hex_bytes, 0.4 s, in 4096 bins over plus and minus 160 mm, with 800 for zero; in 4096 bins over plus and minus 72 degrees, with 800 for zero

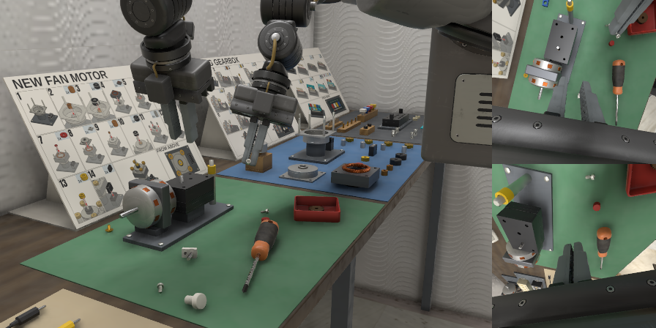R 6 223 852, -27 91 -30, 96 23 -15, 3. L -99 157 765, 8 92 38, 90 10 -43, 19. Base. Camera 345, 0 26 96, 100 1 0

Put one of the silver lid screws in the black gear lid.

7AB5816338916D9972FFFB2984684485F94E866D2F800800800
